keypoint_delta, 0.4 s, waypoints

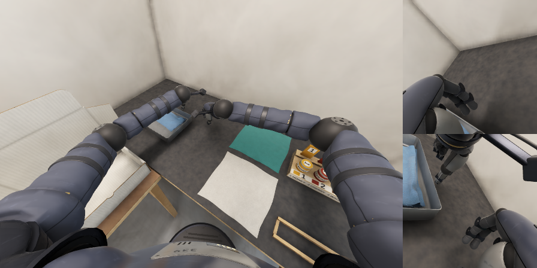R 31 490 514, -6 98 17, -23 -18 96, 31, tips 15 24 124, 24 70 126, 6 70 126, -10 40 66, -21 39 59. L -115 491 637, -9 97 22, 29 23 -93, 31, tips 15 -24 125, 23 -70 126, 7 -70 125, -10 -40 66, -21 -39 59. Base. Head 5 50. Camera 1436, 0 77 64, 100 0 0

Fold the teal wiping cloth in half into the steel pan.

R575494472501500488508502499t500498500i500501500m500501500r500500500l500500499 L575493476500501486508503499t500502500i500498500m500498500r500500500l500500500 B500500500 E501500
